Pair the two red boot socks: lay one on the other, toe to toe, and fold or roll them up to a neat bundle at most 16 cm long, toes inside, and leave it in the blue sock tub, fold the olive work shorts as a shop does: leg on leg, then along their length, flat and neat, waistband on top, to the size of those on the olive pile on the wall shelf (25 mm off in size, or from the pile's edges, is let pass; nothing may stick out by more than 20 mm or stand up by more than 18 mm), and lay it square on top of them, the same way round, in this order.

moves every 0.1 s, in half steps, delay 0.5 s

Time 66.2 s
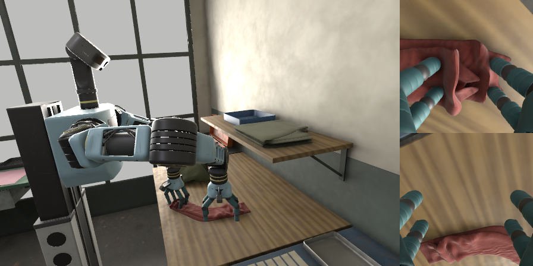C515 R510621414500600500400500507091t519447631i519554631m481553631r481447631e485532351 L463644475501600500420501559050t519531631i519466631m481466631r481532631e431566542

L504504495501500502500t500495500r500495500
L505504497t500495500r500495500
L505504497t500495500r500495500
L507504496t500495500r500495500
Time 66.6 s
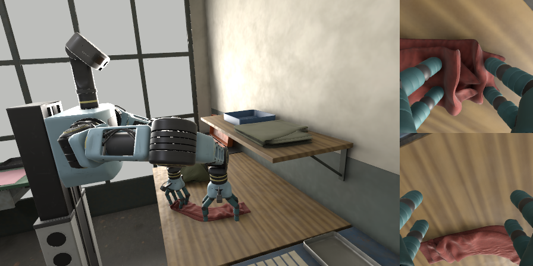C515 R510621415500600500400500507091t519447631i519554631m481553631r481447631e485532351 L463644475501600500419501559043t519526631i519467631m481466631r481527631e432566541

L507504496t500495500r500495500
L507504496t500495500r500495500
L505504497t500495500r500495500
L505504497501500502500t500495500r500495500
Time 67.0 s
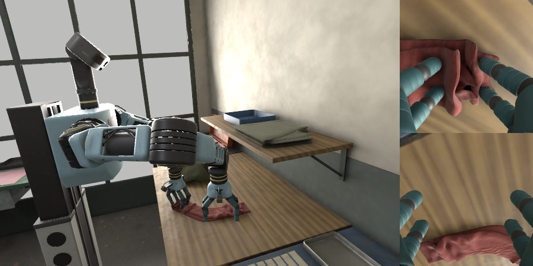C515 R510621415500600500400500507091t519447631i519554631m481553631r481447631e485532351 L464644474500600500419500559038t519520631i519466630m481466630r481522631e433567540

L504504495t500495500r500495500
L504504495t500495500r500495500
Lt500495500r500495500
L502504499t500495500r500495500
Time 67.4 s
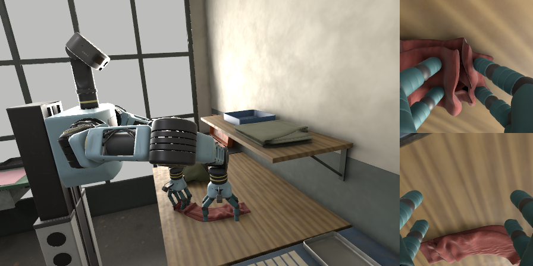C515 R510621414500600500400500507091t519447631i519554631m481553631r481447631e485532351 L465644473500600500419500559032t519514631i519466630m481466630r481517631e434567539

Lt500495500r500495500
Lt500494500r500495500
Lr500495500
Lr500494500
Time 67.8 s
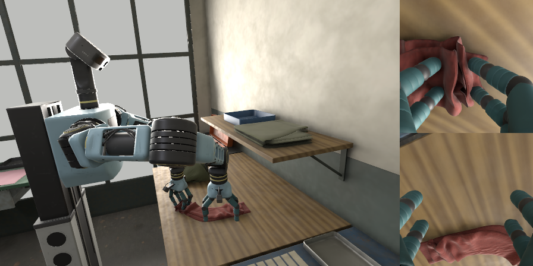C515 R510621414500600500400500507091t519447631i519554631m481553631r481447631e485532351 L466644473500600500419500559026t519508631i519466630m481466630r481512631e434567538

Lt500498499i500503501m500503501r500497499
Lt500490494i500517497m500517497r500486491
Lt500483489i500530492m500530492r500476483
L498506501t500481487i500535488m500535488r500472479
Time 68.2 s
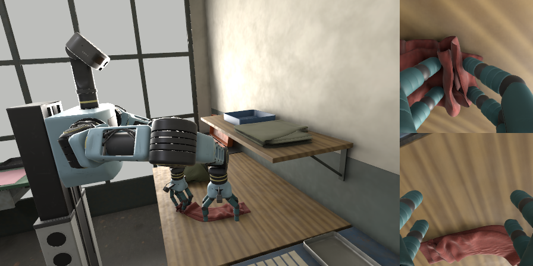C515 R510621414500600500400500507091t519447631i519554631m481553631r481447631e485532351 L467644472500600500419500559021t519503631i519466630m481466630r481506631e435567538

Lt500485490r500477484
Li500529489r500477483
hold
L498496501500500500500
